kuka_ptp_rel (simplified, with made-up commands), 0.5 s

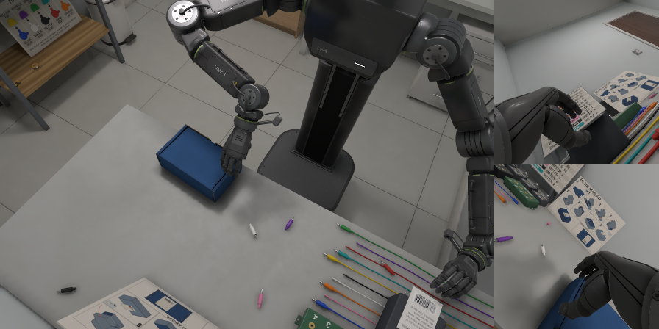R joints 77 47 -96 122 30 -70 81, 499 -113 920, 10 2 -99, 99 12 10, 54, tips 13 6 104, 18 73 105, 3 73 106, -11 73 102, -23 73 92. L joints 2 48 -1 57 -10 57 57, 520 479 884, 82 -37 -44, -40 18 -90, 31, tips 13 -18 104, 18 -61 105, 3 -61 106, -11 -62 102, -23 -63 92. Torso joints 735. Base. Camera 907 127 1740, -44 -23 -86, -51 86 3

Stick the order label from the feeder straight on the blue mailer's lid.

R: PTP_REL {A1 0.01, A2 0.05, A3 0.00, A4 0.19, A5 -0.07, A6 -0.12, A7 0.08}
L: PTP_REL {A1 8.65, A2 -2.05, A3 -4.20, A4 -8.03, A5 -2.44, A6 1.81, A7 0.08}
L: GRIP(30.3)
